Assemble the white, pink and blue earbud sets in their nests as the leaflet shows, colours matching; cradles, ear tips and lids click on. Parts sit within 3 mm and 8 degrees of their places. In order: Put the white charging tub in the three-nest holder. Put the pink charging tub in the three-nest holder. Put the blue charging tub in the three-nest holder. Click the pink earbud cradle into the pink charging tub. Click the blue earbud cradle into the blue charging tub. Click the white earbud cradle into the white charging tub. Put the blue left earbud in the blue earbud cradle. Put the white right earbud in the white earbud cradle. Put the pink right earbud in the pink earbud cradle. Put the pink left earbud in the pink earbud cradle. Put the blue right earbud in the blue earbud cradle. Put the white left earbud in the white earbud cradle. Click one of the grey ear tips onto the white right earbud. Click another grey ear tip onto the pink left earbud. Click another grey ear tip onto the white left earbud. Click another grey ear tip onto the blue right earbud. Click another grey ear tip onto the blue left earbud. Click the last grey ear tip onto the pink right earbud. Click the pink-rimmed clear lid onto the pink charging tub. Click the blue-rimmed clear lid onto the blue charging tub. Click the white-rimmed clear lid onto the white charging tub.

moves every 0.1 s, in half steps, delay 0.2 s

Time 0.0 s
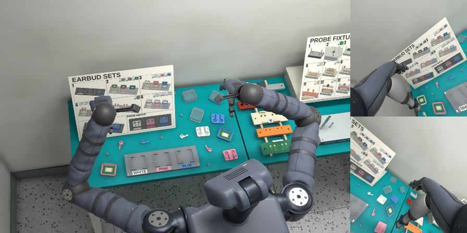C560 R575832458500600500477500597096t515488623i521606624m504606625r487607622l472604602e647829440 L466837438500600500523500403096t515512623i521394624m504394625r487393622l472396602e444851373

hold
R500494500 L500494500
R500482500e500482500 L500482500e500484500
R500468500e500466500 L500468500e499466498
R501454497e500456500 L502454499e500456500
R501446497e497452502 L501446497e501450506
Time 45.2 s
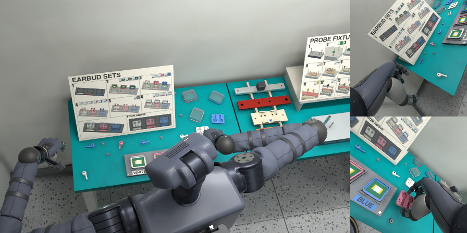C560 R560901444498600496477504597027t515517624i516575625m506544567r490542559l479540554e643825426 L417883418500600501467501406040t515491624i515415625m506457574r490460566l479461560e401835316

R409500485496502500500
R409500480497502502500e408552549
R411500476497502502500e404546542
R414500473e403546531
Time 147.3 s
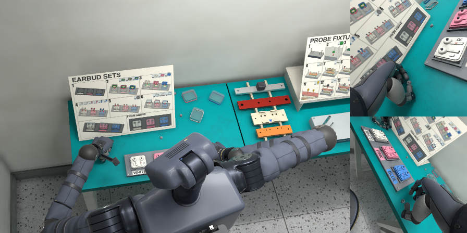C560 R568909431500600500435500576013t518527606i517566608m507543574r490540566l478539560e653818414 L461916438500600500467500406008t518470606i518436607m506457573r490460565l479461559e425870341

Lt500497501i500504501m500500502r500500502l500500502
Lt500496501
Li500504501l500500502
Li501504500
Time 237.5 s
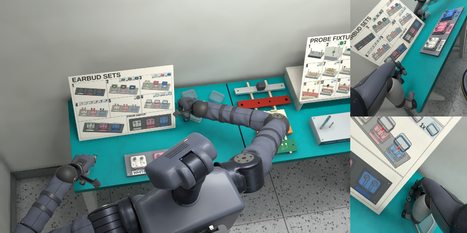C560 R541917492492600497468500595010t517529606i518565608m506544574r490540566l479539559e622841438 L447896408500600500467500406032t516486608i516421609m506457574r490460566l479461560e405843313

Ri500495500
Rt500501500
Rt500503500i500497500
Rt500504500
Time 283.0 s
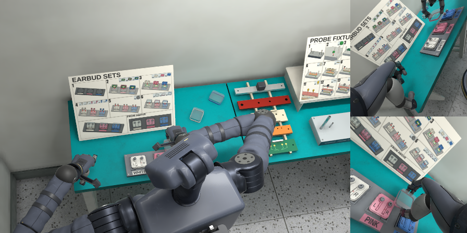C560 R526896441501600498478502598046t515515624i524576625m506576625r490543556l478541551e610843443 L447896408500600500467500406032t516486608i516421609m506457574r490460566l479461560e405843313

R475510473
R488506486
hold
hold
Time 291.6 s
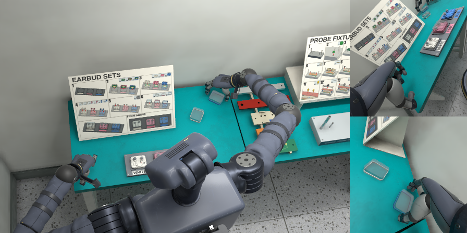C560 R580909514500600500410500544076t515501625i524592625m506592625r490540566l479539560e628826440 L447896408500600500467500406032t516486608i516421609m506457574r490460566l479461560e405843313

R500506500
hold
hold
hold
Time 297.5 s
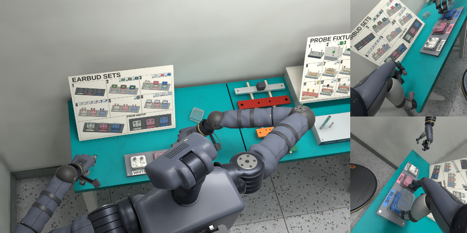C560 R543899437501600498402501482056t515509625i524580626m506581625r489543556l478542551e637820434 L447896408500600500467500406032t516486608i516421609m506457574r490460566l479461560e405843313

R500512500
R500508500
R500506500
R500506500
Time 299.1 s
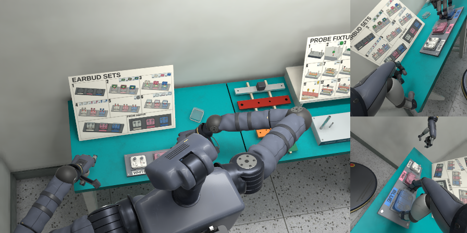C560 R543905437501600498402500482056t515509624i524580625m506580625r489543556l478542551e636822435 L447896408500600500467500406032t516486608i516421609m506457574r490460566l479461560e405843313

hold
R502496499
hold
hold
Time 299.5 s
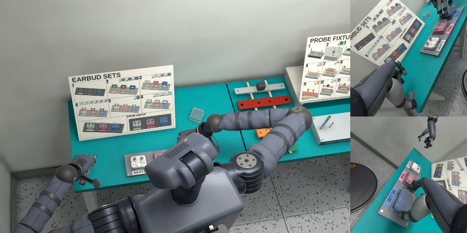C560 R543904438501600498402500482056t515509625i524580626m506580625r489543556l478542551e636822435 L447896408500600500467500406032t516486608i516421609m506457574r490460566l479461560e405843313

hold
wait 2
R503504501
R503508501
R500508500
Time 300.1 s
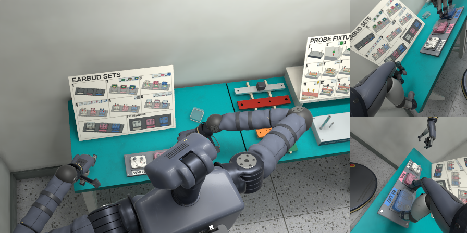C560 R543904437501600498402500482056t515509625i524580626m506580625r489543556l478542551e636822434 L447896408500600500467500406032t516486608i516421609m506457574r490460566l479461560e405843313

hold
hold
hold
hold
hold
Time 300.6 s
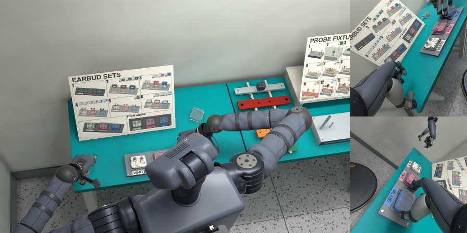C560 R543905437501600498402500482056t515509625i524580626m506580625r489543556l478542551e636822435 L447896408500600500467500406032t516486608i516421609m506457574r490460566l479461560e405843313

hold
R502500499t501516499i499492499m500492499
Rt500499500i500499500m500499500
R500498500t500498500i500501500m500501500
R500494500t500497500i500503500m500503500
R501486502t500497500i500504500m500504500
R502476503t500494500i500508500m500508500r500499502l500499501
R503470514500504500500t500497500r501497503l501497503
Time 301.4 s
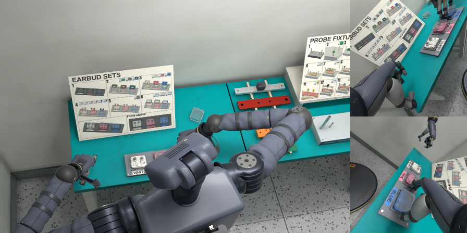C560 R543903438501600498402501482063t515505625i524584626m506584625r489543556l478542551e637822434 L447896408500600500467500406032t516486608i516421609m506457574r490460566l479461560e405843313

R508470530500508500500t500499500m500504500r500498506l501498505
R514480554500514500500t500502500r500499504
R519492574500522500500r500500503
R522500584500524500500r500500502l500501503
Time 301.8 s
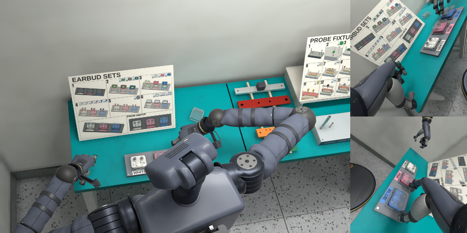C560 R544898442501600498401500486073t515502625i524590626m506590625r490540561l479539555e638819433 L447896408500600500467500406032t516486608i516421609m506457574r490460566l479461560e405843313

R524502588502524499500r500500502
R524500588502526499500r500500502e496494505
R521502587503526501500r500500502l500500501e491492509
R522516589503524501500r500500502
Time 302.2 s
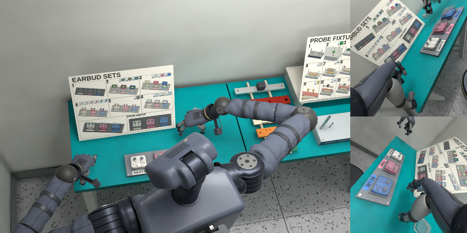C560 R550898463501600498400501507071t515504625i524590626m506590625r490540564l478540558e639818433 L447896408500600500467500406032t516486608i516421609m506457574r490460566l479461560e405843313

R523530586502524499500l500499501
R522528580500524500500
R519522570501520502500
R513514552503514501500
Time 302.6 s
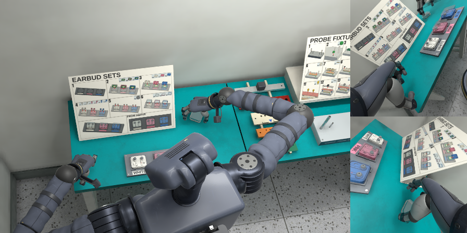C560 R554902480501600499403501523071t515504625i524590626m506590625r490540566l478539559e636819435 L447896408500600500467500406032t516486608i516421609m506457574r490460566l479461560e405843313

R509508532502510499500
R504504516
hold
hold
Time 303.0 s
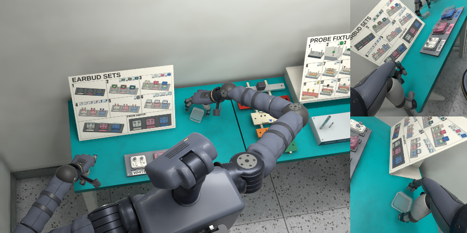C560 R557905490500600499406500533071t515504625i524590626m506590625r490540566l478539559e633822437 L447896408500600500467500406032t516486608i516421609m506457574r490460566l479461560e405843313

hold
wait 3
R502508499t500502500m500499500l501500500
R501518497t500511500i499495500m500494499r500500499l501500499
R501524497t500502500i499499500m500498500r500500501l501500500
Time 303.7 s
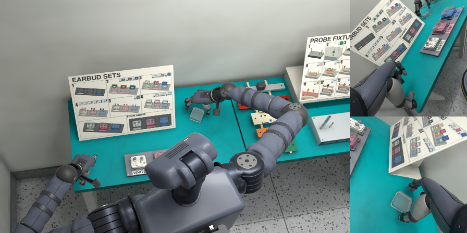C560 R557905490500600500406500533071t515504625i524590626m506590625r490540566l478539559e633822437 L447896408500600500467500406032t516486608i516421609m506457574r490460566l479461560e405843313

R502522499t500511500i499494500m500494500r500501499l500500499
R500516500t500496500i501500500m500501501r500500501l500500501
R500510500i501500500
R500506500m500503500
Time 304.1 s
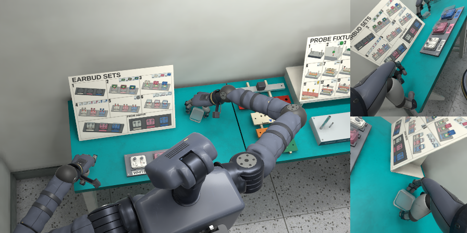C560 R557910490500600499406500533058t515512625i523586626m506585625r490540565l479539559e632824438 L447896408500600500467500406032t516486608i516421609m506457574r490460566l479461560e405843313

Ri500501500
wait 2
Rt500503500i500497500m500496500
Rt500511500i500489500m500488500
Rm500488500
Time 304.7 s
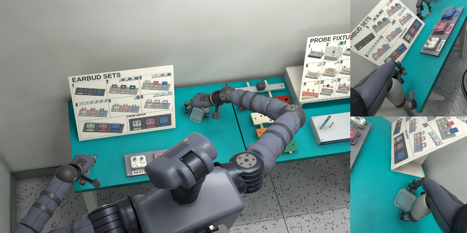C560 R557911490500600500406500533066t515506625i524587626m506587625r490540566l479539560e632824438 L447896408500600500467500406032t516486608i516421609m506457574r490460566l479461560e405843313

Rt500510500i500489500m500490500
Rt500498500i500499500m500499500
Rt500510498i499495499m500495498r500500499l500500499
Rt501522496i499491498m500491497r500500497l500500497
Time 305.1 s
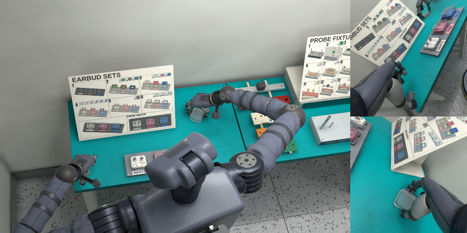C560 R557911490500600500406500533049t515513625i524577626m506577626r490540566l479539560e632824438 L447896408500600500467500406032t516486608i516421609m506457574r490460566l479461560e405843313

Rt502530493i498486497m499487496l501500497
Rr500500497
Rt503530493i499484497m499484496r500500497l501501497
hold
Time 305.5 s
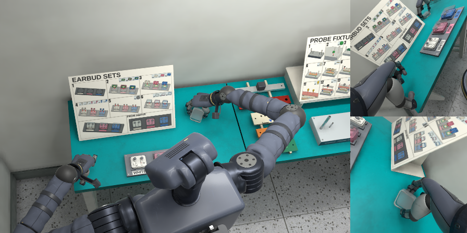C560 R557911490500600500406500533046t515515624i523577625m506576625r490540563l479539557e632824438 L447896408500600500467500406032t516486608i516421609m506457574r490460566l479461560e405843313

Rt502529493i499484497r500500497l500500498
Rt502530493r500500497l500500498
R500496500
R500492500
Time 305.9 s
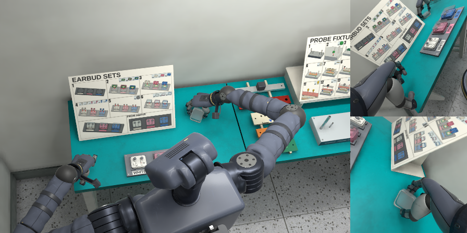C560 R557911490500600500406500533046t515515624i524576625m506576625r490540560l479540554e632824438 L447896408500600500467500406032t516486608i516421609m506457574r490460566l479461560e405843313

R500486500t502529493r500501498l500501498
R502482499
R502480499
R499482498r499501499l500501499
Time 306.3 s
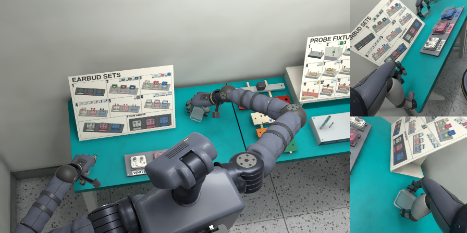C560 R557908490500600500406500533046t515515624i524576625m506576625r490540557l479541552e633823437 L447896408500600500467500406032t516486608i516421609m506457574r490460566l479461560e405843313

hold
hold
R500500500i499485497m500486496r500502499
hold
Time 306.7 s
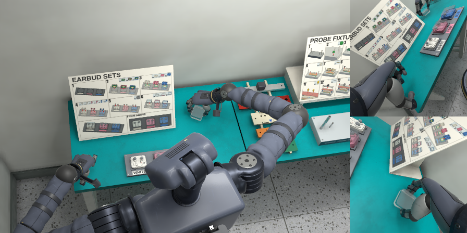C560 R557906490500600500406500533046t515515624i524576625m506576625r490541556l478542551e633822437 L447896408500600500467500406032t516486608i516421609m506457574r490460566l479461560e405843313

hold
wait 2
R494496485500506500500t501528494
R487492468500512500500
R478488448502518499500
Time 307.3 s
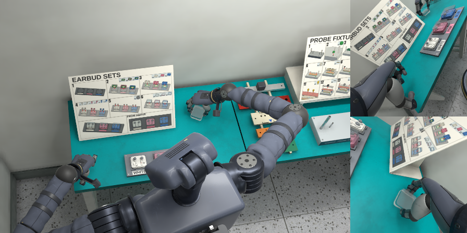C560 R557906490500600500406500533046t515515624i524576625m506576625r490543556l478542551e633822437 L447896408500600500467500406032t516486608i516421609m506457574r490460566l479461560e405843313

R470486434499524498500
R462484425499526498500
R458484425500528500500
R451478424500530500500
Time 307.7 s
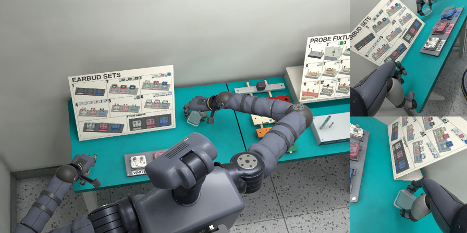C560 R551903477501600499412501547046t515515624i524576625m506576625r490543556l478542551e637820435 L447896408500600500467500406032t516486608i516421609m506457574r490460566l479461560e405843313

R445466423500532500500t502527494i498486497
R439470424500534500500
R435486429500534500500
R431496431500532500500e425554538
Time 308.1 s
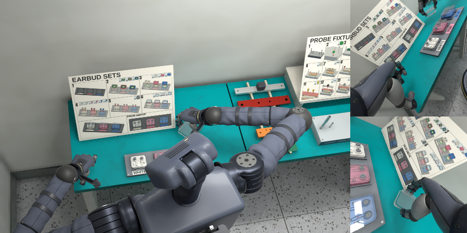C560 R540897460501600500425501566046t515515624i524576625m506576625r490543556l478542551e634826436 L447896408500600500467500406032t516486608i516421609m506457574r490460566l479461560e405843313

R429500434500532500500t503528494e410558539
R425500439499532498500e390564537
R421500441497532499500e377566526
R419500445499532498500e368564514
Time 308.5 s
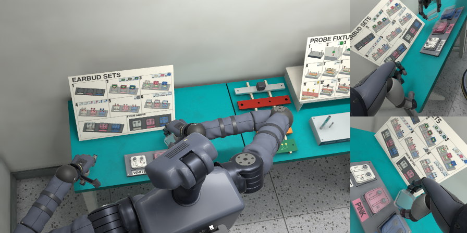C560 R527896447500600500441501581046t515515624i524576625m506576625r490543556l478542551e621835442 L447896408500600500467500406032t516486608i516421609m506457574r490460566l479461560e405843313

R416502448499532498500e362558504
R418502456500530500500e369548491
R425504464500528500500e384540480
R439508472500522500500e408528478
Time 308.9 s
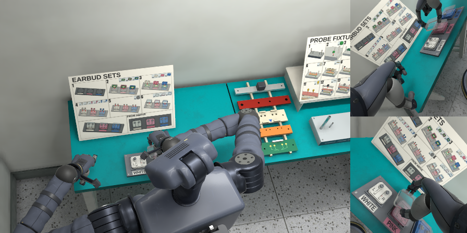C560 R509896435500600498462502593046t515515624i524576625m506576625r490543556l478542551e592849446 L447896408500600500467500406032t516486608i516421609m506457574r490460566l479461560e405843313

R457510481500516500500
R476508490
R492504498500502500500
R500500500
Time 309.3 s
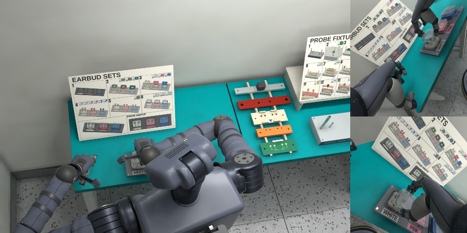C560 R495898429500600498479502598046t515515624i524576625m506576625r490543556l478542551e572855442 L447896408500600500467500406032t516486608i516421609m506457574r490460566l479461560e405843313

hold
hold
hold
hold
Rt501529494
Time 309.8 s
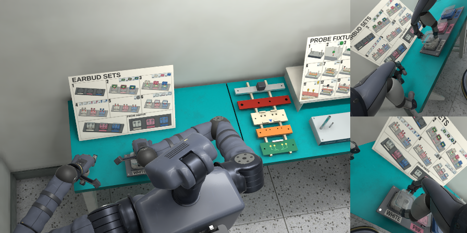C560 R494898428500600498480502598046t515515624i524576625m506576625r490543556l478542551e571856441 L447896408500600500467500406032t516486608i516421609m506457574r490460566l479461560e405843313

hold
hold
R501514502
R503526501
R503526501
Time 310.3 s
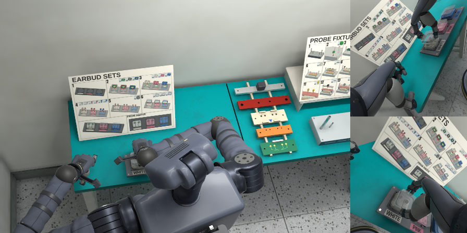C560 R494898428500600498480502598046t515515624i524576625m506576625r490543556l478542551e571856441 L447896408500600500467500406032t516486608i516421609m506457574r490460566l479461560e405843313

R500520500
R500514500
R500508500
R500506500
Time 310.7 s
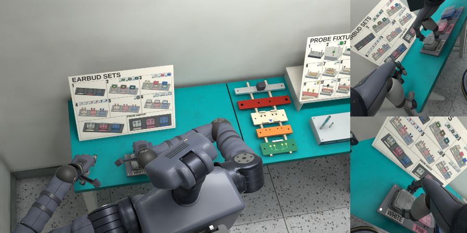C560 R494904429500600498480502598046t515515625i524576625m506576625r490543556l478542551e572858440 L447896408500600500467500406032t516486608i516421609m506457574r490460566l479461560e405843313

R502506499
R502508499
R502510499
R502512499t503530493m500485496
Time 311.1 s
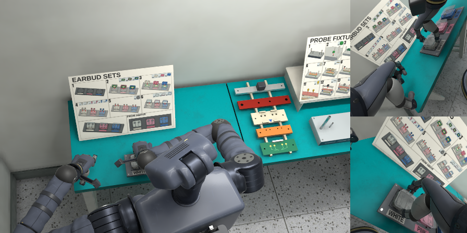C560 R494905429500600498480502598046t515515625i524576625m506576625r490543556l478542551e572858440 L447896408500600500467500406032t516486608i516421609m506457574r490460566l479461560e405843313

R502516499
R502520499
R502520499
R502520499499500498500i499485497
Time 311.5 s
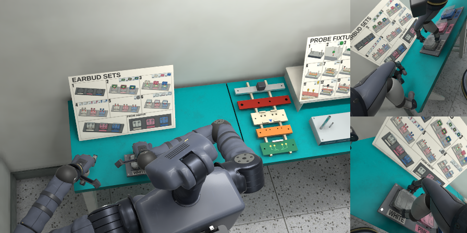C560 R494905429500600498480502598046t515514624i524575625m507575625r490543556l478542551e573859439 L447896408500600500467500406032t516486608i516421609m506457574r490460566l479461560e405843313

R502518499
R502512499
R502504499499500498500
R502498499e497494504
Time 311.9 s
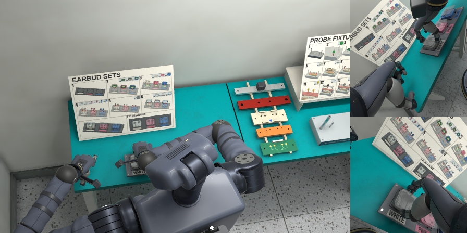C560 R494905429500600499480501598046t515514624i524575625m507575625r490543556l478542551e573859439 L447896408500600500467500406032t516486608i516421609m506457574r490460566l479461560e405843313

R502492499
hold
hold
hold
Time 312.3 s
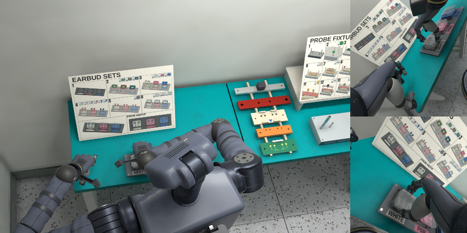C560 R494904429500600498480502598046t515514624i524575625m507575625r490543556l478542551e572858440 L447896408500600500467500406032t516486608i516421609m506457574r490460566l479461560e405843313

hold
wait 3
R500504500
R500508500
hold
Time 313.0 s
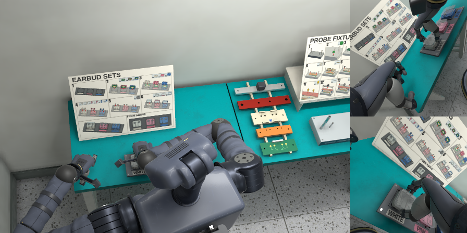C560 R494904429500600498480502598046t515514624i524575625m507575625r490543556l478542551e572858440 L447896408500600500467500406032t516486608i516421609m506457574r490460566l479461560e405843313

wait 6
Rt500516498i499492499m499492498
R500500500t499500500i500499500m500499500
R500498500t500499500i500502500m500501500
R502494499t500498500i500503500m500503500
R501484497t500497500i500504500m500504500
